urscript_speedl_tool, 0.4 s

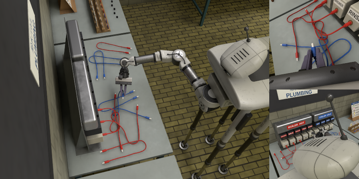R -39 1514 1015, -4 74 -68, -100 -1 5, 12. Base. Camera 1640, 2 82 57, 100 -3 0

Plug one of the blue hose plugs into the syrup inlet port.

speedl(in_tool([-0.103, 0.179, -0.060, -0.84, 0.03, 0.89]), a=5)
rq_move(255)
set_base([0.000, 0.000, 0.000])
